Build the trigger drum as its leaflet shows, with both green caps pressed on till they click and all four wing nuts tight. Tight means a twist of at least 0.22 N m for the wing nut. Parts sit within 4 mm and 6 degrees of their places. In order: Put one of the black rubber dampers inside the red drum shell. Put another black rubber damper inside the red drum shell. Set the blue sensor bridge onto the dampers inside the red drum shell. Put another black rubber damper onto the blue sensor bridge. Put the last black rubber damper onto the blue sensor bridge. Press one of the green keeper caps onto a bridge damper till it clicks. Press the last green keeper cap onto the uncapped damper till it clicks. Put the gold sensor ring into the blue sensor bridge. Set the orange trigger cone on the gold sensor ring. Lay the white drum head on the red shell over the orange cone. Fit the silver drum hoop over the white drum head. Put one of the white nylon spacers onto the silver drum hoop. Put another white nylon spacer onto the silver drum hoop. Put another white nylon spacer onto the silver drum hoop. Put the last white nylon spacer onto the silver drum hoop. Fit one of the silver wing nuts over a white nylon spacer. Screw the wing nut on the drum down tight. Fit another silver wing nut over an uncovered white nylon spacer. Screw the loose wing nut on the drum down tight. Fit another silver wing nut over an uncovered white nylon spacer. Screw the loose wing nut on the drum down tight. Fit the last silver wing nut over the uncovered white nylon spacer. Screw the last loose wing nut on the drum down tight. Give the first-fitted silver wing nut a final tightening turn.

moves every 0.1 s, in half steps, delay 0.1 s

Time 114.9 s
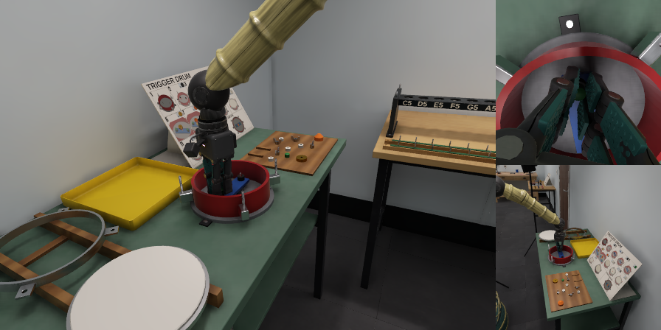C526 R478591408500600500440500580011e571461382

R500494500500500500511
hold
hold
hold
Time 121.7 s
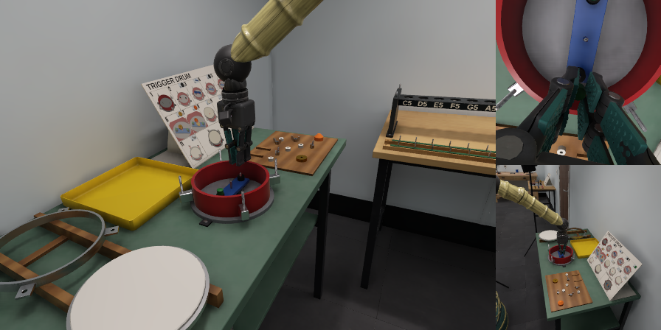C526 R490582431501600500418500558011e583453401

R501514498
R500506500
hold
hold
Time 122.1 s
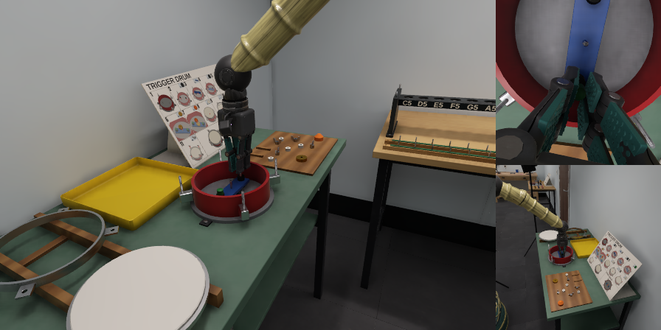C526 R490587430500600500418500558011e581455401

hold
R501504498
R501512498
R501520498
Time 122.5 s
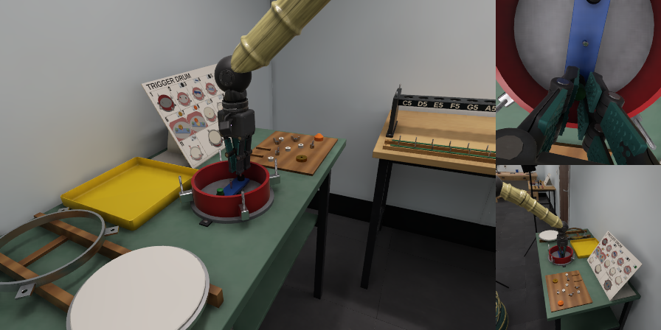C526 R490587430500600500418500558011e581456401

R501522498
R500522500
R500518500
R500516500
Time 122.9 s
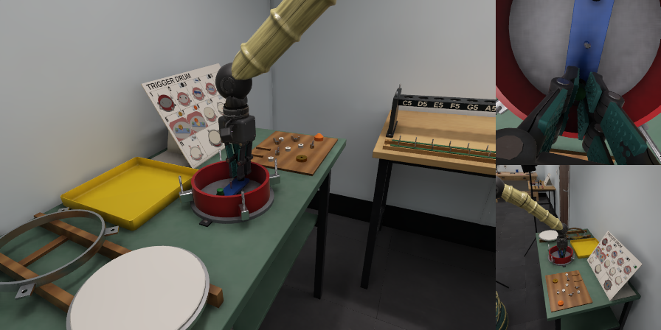C526 R490591430500600500418500558011e580457402

hold
hold
R500510500
R500504500
R500500500
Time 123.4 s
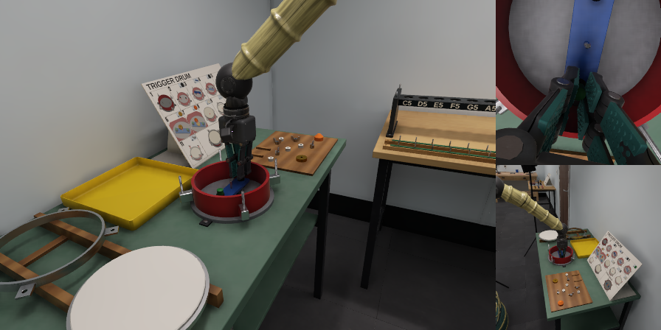C526 R490591430500600500418500558011e580457402

R500494500
hold
hold
R500494500502500501511
hold
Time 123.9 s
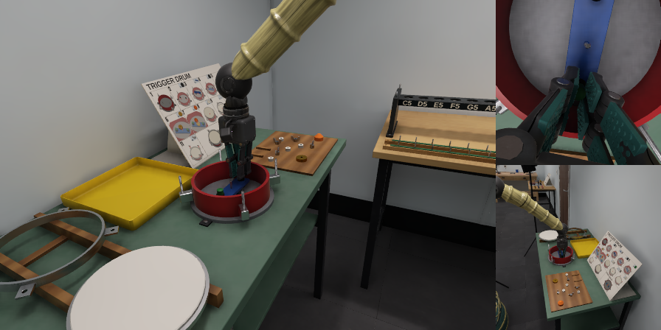C526 R490591430500600499418500558011e580457402

hold
hold
hold
hold
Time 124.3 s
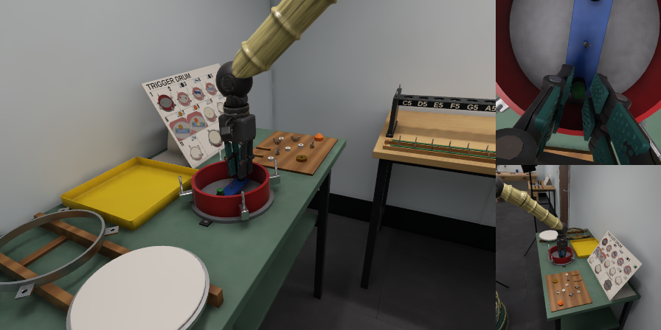C526 R490590430499600500418500558022e580457402

hold
R500480500
R503460503500500500521
R519438514
